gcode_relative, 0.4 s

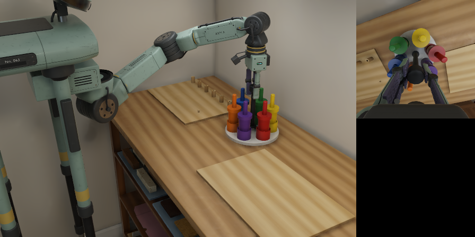R 752 -182 170, 1 0 -100, -30 -96 0, 31. Base. Camera -53 -1269 747, 37 81 -45, 90 -43 -3

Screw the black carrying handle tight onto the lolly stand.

G91 G1 X0.7 Y-0.6 Z-0.1 A0.1 B-0.1 C-47.9 S15.2
